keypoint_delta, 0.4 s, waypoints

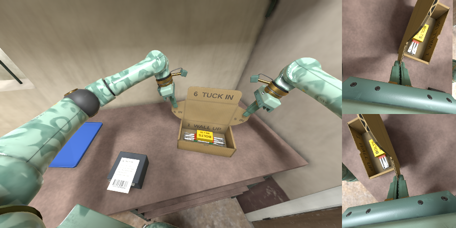R 343 351 382, -33 94 10, 34 2 94, 2. L 21 351 443, 35 94 -4, -5 -2 -100, 2. Base. Head 15 43. Camera 1378, 0 68 73, 100 0 0

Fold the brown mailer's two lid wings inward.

R489498478503501519519501521 L503499474505501519490501526 B500500500
